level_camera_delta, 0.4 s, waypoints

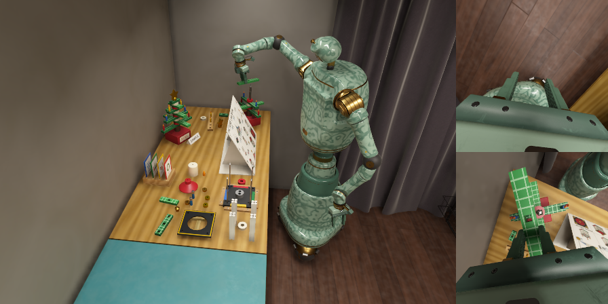R 112 855 2101, 22 97 12, 48 0 -88, 28. L 661 1458 1381, 9 98 -18, -97 5 -25, 54. Base. Camera 1954, 0 56 83, 100 0 0

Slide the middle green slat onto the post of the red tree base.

R516513481500500500472 L500500500 B500500500
